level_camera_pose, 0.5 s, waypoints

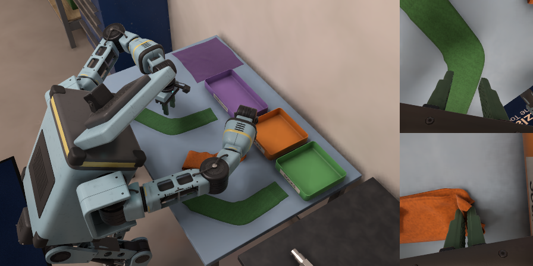R 121 1332 1039, -10 99 -5, 89 11 44, 6. L -166 1225 1193, 0 100 0, -49 0 -87, 40. Base. Camera 2167, -2 76 65, 100 3 0
R530833510490599495589511544006 L459806548500600500451500413040 B500500500

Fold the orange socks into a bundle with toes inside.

R530834509490599495589511544000
